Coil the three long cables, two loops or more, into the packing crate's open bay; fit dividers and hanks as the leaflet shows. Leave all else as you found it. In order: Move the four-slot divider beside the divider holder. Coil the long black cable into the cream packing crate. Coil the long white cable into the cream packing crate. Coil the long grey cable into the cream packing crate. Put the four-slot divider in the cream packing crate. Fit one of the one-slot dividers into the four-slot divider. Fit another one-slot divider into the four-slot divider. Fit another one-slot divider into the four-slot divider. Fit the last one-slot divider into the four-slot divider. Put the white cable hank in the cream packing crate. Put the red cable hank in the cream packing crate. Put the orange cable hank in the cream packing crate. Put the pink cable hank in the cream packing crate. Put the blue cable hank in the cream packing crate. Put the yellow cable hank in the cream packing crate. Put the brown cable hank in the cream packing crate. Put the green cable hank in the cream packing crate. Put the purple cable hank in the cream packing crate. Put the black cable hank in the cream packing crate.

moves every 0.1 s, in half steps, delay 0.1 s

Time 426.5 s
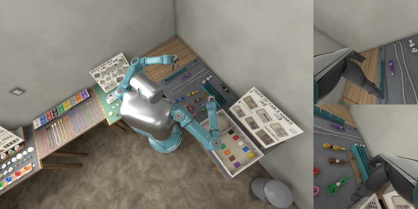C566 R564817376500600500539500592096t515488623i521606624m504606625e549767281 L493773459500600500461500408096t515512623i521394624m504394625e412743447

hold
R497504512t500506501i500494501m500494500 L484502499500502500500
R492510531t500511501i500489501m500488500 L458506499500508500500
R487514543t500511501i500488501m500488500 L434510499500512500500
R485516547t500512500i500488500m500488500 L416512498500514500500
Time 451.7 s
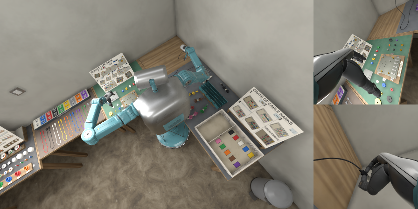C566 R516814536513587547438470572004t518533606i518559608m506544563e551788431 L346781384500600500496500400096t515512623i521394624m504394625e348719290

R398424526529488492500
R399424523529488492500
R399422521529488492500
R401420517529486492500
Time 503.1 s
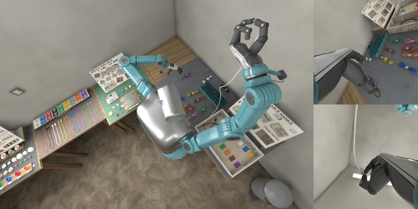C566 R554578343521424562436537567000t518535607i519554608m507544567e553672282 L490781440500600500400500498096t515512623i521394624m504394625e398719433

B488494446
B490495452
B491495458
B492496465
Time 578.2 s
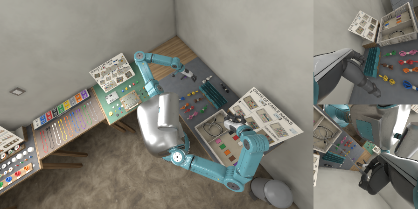C566 R568695307545548576414544524001t519534607i519556608m507545563e561716231 L519781420500600500404500527096t515512623i521394624m504394625e427719440

R429544513483530539500
R428544525483532539500
R431546541485532537500
R434546555487534537500
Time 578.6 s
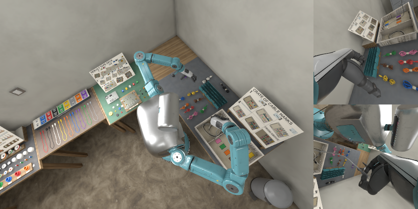C566 R553705310544569557411523540001t519534607i519556608m507545563e560715228 L519781420500600500404500527096t515512623i521394624m504394625e427719440

R441548571489536537500
R449544576490534533500e509478541
R470528552495522520500t499505498
hold
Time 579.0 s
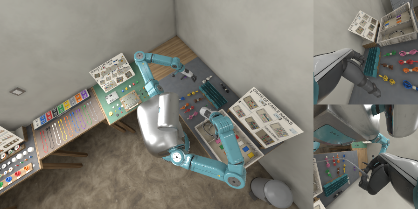C566 R542714322538582542419508558001t519534607i519556608m507545563e561712235 L519781421500600500404500527096t515512623i521394624m504394625e427719440

hold
hold
hold
hold
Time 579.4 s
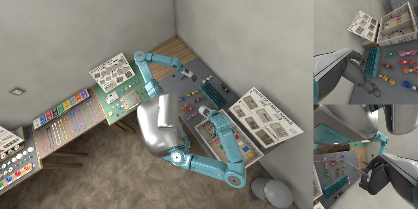C566 R541716324537584540421506561001t518534607i519556608m507545563e562711236 L519781420500600500404500527096t515512623i521394624m504394625e427719440

R500498502
R502498502
hold
hold
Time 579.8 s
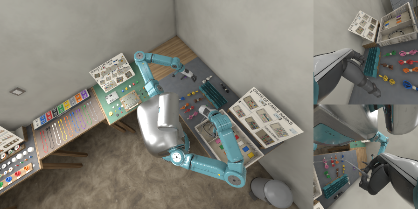C566 R541715324537584540421506561001t518534607i519556608m507545563e562711236 L519781420500600500404500527096t515512623i521394624m504394625e427719440

hold
hold
R493520545499518512500
R488540589498534524500
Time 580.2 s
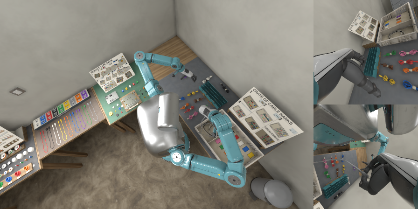C566 R541716325537584540422505562001t518534607i519556608m507545563e562711236 L519781420500600500404500527096t515512623i521394624m504394625e427719440

R500548610498540526500
R520548613502540524500e509494570
R540548607506540522500e507500564
R555546600509540519500
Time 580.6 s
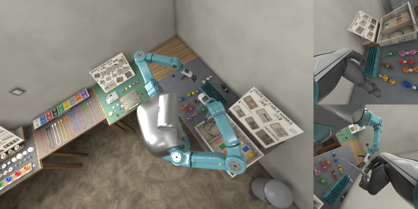C566 R541725345531590530440495580001t518534607i519556608m507545563e564709251 L519781421500600500404500527096t515512623i521394624m504394625e427719440

R571542593513540515500
R585542586513540511500
R598540573515540507500
R607540560514540503500e504522530
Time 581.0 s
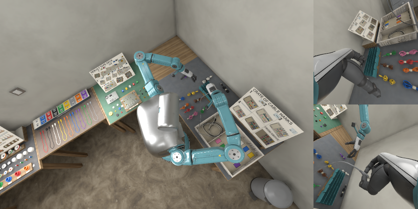C566 R557735367528592527470482594001t518535607i519556608m507545563e565712262 L519781421500600500404500527096t515512623i521394624m504394625e427719440

R616538544514542501500e503520520
R622538529514540499500e505526514
R627538511514540497500e507528508
R630538494510540495500e504526504
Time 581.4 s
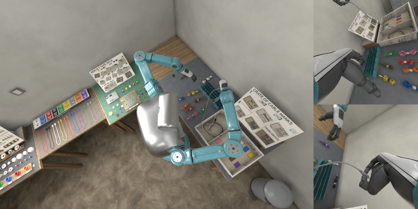C566 R582743376535590527498473596001t518535607i519556608m507545563e566717268 L519781421500600500404500527096t515512623i521394624m504394625e427719440

R629538479508540493500t501505498
R628538465506538494500
R624538447504536498500
R619538429500536500500
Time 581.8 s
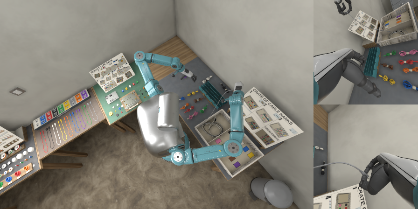C566 R609751371544588520523468592001t518534607i519556608m507545563e567723269 L519781421500600500404500527096t515512623i521394624m504394625e427719440

R608542414498536502500e504516468
R597542401498534504500e505516462
R582542386497532508500e504518450
R567546375495530512500e502514442
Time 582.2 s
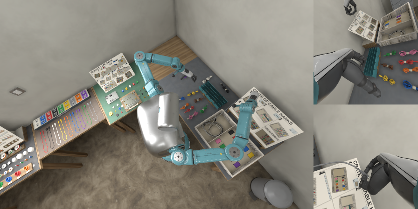C566 R631760351545589507546470583001t518534607i519556608m507545563e568727263 L519781421500600500404500527096t515512623i521394624m504394625e427719440

R550548368493530517500e499512438
R532548365493530521500e495508432
R512550365496528524500
R496550364496528526500
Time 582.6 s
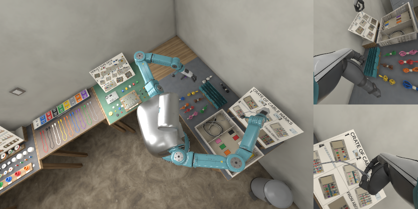C566 R640770322533594495567480572001t518534607i519556608m507545563e568730249 L519781421500600500404500527096t515512623i521394624m504394625e427719440

R478552367494528531500
R465552374494528533500
R451554383495528536500e473504430
R442554390495530540500e474500440
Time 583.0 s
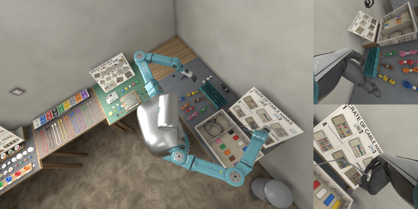C566 R634782294510599487582499557001t518534607i519556608m507545563e564733232 L519781421500600500404500527096t515512623i521394624m504394625e427719440

R430554399495532542500
R421556406495532544500
R413554414495532546500
R406552425494532549500
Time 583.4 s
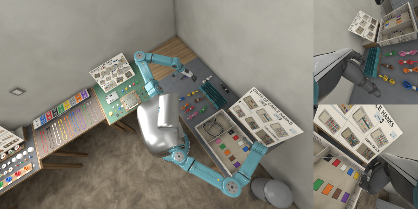C566 R618794273476596486589527536001t518534607i519556608m507545563e558734219 L519781420500600500404500527096t515512623i521394624m504394625e427719440

R397552437492534551500
R390550450490536553500e480510473
R385546468488536553500e487510483
R385542486486536553500e493512492
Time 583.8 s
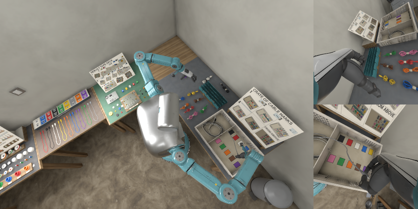C566 R594804260441580491579560511001t518534607i519556608m507545563e553737211 L519781420500600500404500527096t515512623i521394624m504394625e427719440

R384536503484538553500
R387532516482538551500
R392528528480538550500
R399526540480536550500
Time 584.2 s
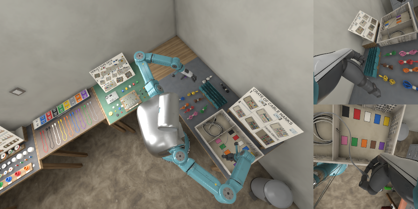C566 R569810261415552503551584484001t518534607i519556608m507545563e552741210 L519781420500600500404500527096t515512623i521394624m504394625e427719440

R407520551477536548500
R414516558475534544500
R423514566475534542500e523526542
R433510573475534540500
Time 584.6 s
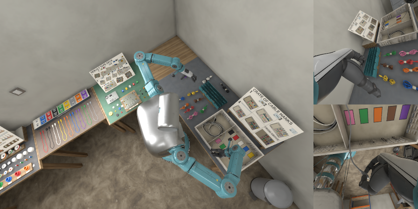C566 R549813272405524521514590459001t518534607i519556608m507545563e555747215 L519781421500600500404500527096t515512623i521394624m504394625e427719440

R446506580475532536500
R458506585474532532500
R475504590474532528500
R489502593474530526500
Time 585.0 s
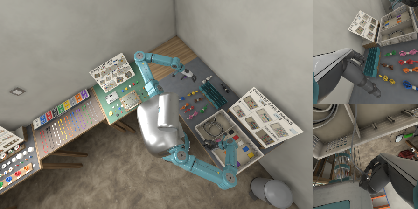C566 R538814291409505541479580443001t518534607i519556608m507545563e559754226 L519781421500600500404500527096t515512623i521394624m504394625e427719440

R505500594476530524500
R517500591476530522500
R528502584475530518500e513516567
R536504580477528516500t502505498i500496498e509512568
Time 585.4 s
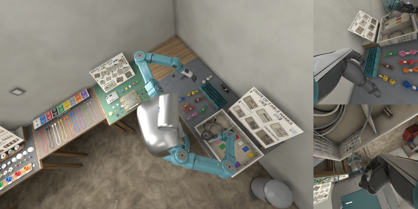C566 R540814311419500559454562437001t518534607i519556608m507545563e562760240 L519781421500600500404500527096t515512623i521394624m504394625e427719440

R541506573477528514500e502516560
R543508565477528512500e496524552
R542510559477528508500e493524545
R542512553476526506500e491522541
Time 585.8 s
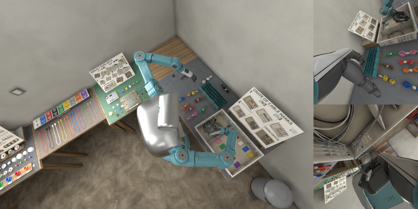C566 R548815325431504572438548438001t520534607i519556608m507545563e563764254 L519781421500600500404500527096t515512623i521394624m504394625e427719440

R540516547476526504500
R535518546478526502500
R535522542478526500500
R535526536476524498500
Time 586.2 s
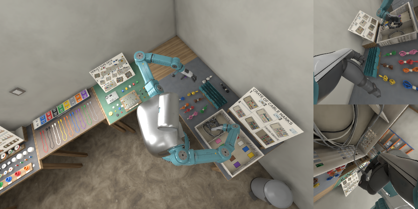C566 R558819337447516583424534445001t520535607i519556608m507545563e562767263 L519781421500600500404500527096t515512623i521394624m504394625e427719440

R534530532475524494500
R536532527475524492500
R536534521475524490500
R533538516475524488500t499505497
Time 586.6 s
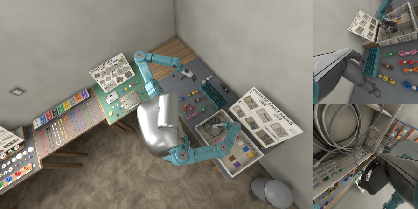C566 R566827344463534587416528453001t520535607i519556608m507545563e560767270 L519781421500600500404500527096t515512623i521394624m504394625e427719440

R531542512475522486500
R529544508475520484500
R529546506473520482500
R526548502472518480500
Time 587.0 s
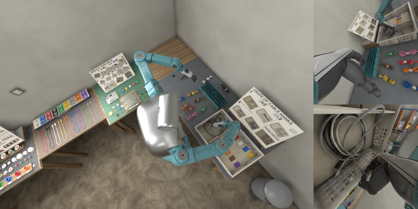C566 R573836346481553583413530461001t519535606i519556608m507545563e560767273 L519781421500600500404500527096t515512623i521394624m504394625e427719440

R524550496472516478500
R522548496476512478500
R514530497485508485500
hold
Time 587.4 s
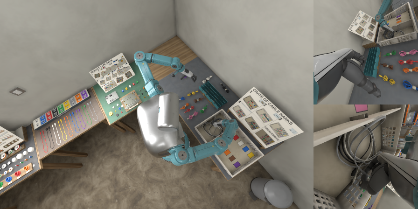C566 R578846346497567574414535464001t519535606i519556608m507545563e559767276 L519781420500600500404500527096t515512623i521394624m504394625e427719440

R502500498498500498500
R502500500
hold
hold
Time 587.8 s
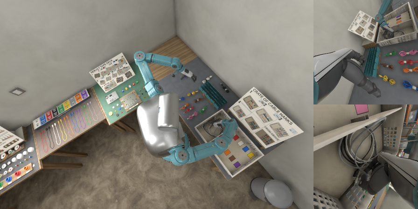C566 R579847345500569572414537464001t519535606i519556608m507545563e559767276 L519781420500600500404500527096t515512623i521394624m504394625e427719440

hold
hold
R498500498
R498502498
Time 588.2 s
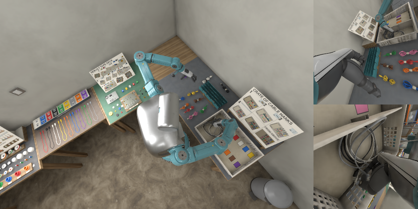C566 R579847345500569572414537464001t519535606i519556608m507545563e559767277 L519781420500600500404500527096t515512623i521394624m504394625e427719440

hold
hold
hold
R508502505502502496500
R515502513506502494500
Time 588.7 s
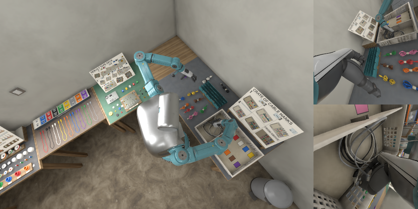C566 R579848345500569572414537464001t519535606i519556608m507545563e559767276 L519781421500600500404500527096t515512623i521394624m504394625e427719440

R517502517507502491500
R517504517505504492500
R519504517505504492500
R519504517505502492500
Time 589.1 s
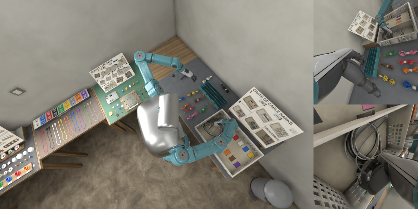C566 R582848348505566575416543468001t519535606i519556608m507545563e558768278 L519781421500600500404500527096t515512623i521394624m504394625e427719440

R515502515505502492500
R513502511506502494500
R508502505504502496500
hold
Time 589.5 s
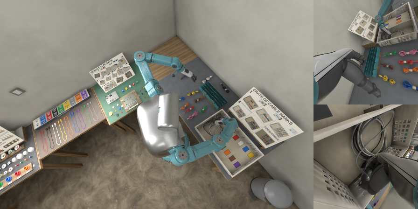C566 R585849351509563577418548470001t519535606i519556608m507545563e557769281 L519781421500600500404500527096t515512623i521394624m504394625e427719440

hold
hold
Rt499502499i500497499
Rt501500500i500499500
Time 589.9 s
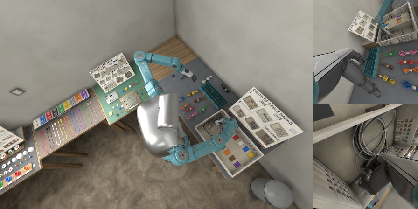C566 R586849352511562578418550472001t519535606i519556608m507545563e557769281 L519781421500600500404500527096t515512623i521394624m504394625e427719440

Rt500499500i500501500
Rt500498500i500502500
Rt500498500i500503500
R500498500t500497500i500503499
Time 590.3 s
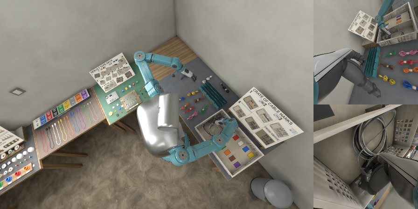C566 R586849352511562578418550472004t519533606i518558608m507545563e557769281 L519781421500600500404500527096t515512623i521394624m504394625e427719440

R500492500t499495500i499507500m500499504
R500484500t499497500m500498507
R502464500t499498500m500498507
R502444500t499500500m499500506
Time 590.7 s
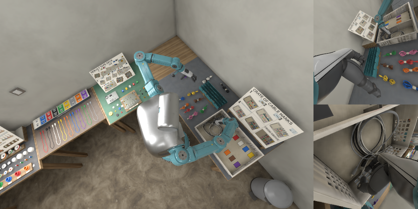C566 R586847352511562578418550472010t519528606i518564608m507544567e558768279 L519781421500600500404500527096t515512623i521394624m504394625e427719440

R500422500m499501504e538422471
R498410498500498502500m500501503e537394481
R495408488500488502500e527408482
R491414485500476500500
